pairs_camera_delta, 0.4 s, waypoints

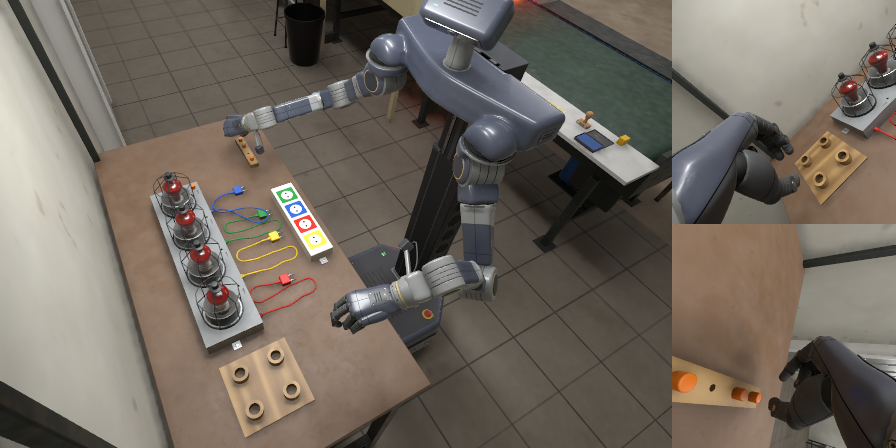R -382 -344 1583, -15 -5 99, -99 8 -15, 13, tips 15 27 124, 15 66 125, 7 43 74, -10 40 66, -21 39 60. L 25 210 910, -39 62 68, 90 10 43, 25, tips 15 -27 125, 24 -66 125, 6 -67 125, -10 -40 66, -21 -39 59. Base. Camera 1117, 6 -62 -78

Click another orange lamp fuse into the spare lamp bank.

R: position x=+6 y=+7 z=+45 rotation rx=+3.5 ry=-1.5 rz=-1.0 grip=+1 thumb thumb_x=+0 thumb_y=+0 thumb_z=+0 index index_x=+0 index_y=+1 index_z=+0 middle middle_x=+0 middle_y=+0 middle_z=+0 ring ring_x=+0 ring_y=+0 ring_z=+0 little little_x=+0 little_y=+0 little_z=-2 | L: position x=-1 y=+1 z=+0 rotation rx=+0.1 ry=+0.2 rz=-0.4 grip=+1 thumb thumb_x=+0 thumb_y=+0 thumb_z=+0 index index_x=+0 index_y=+0 index_z=+0 middle middle_x=+0 middle_y=+0 middle_z=+0 ring ring_x=+0 ring_y=+0 ring_z=-1 little little_x=+1 little_y=+0 little_z=+0 | base forward=+0 left=+0 turn_left=+0.0
